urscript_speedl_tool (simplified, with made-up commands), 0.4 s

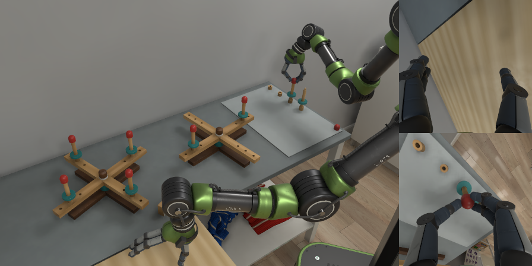R 450 894 1560, 10 99 -2, 98 -10 -15, 14, tips 0 -14 143, 12 16 145, -12 17 146. L -107 897 602, -53 85 -6, 84 53 9, 126, tips 0 75 145, 12 -74 147, -12 -74 147. Base. Camera 1033, 0 62 79, 100 -1 0

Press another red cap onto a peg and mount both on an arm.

right: speedl(in_tool([-0.001, -0.002, 0.014, 0.00, 0.00, 0.00]), a=5)
right: rq_move(255)
right: set_thumb([0.000, 0.000, 0.000])
right: set_index([0.000, 0.000, 0.000])
right: set_middle([0.000, 0.000, 0.000])
left: speedl(in_tool([-0.002, 0.000, 0.001, 0.00, 0.00, 0.00]), a=5)
left: rq_move(0)
left: set_thumb([0.000, 0.000, 0.000])
left: set_index([0.000, 0.000, 0.000])
left: set_middle([0.000, 0.000, 0.000])
set_base([0.000, 0.000, 0.000])
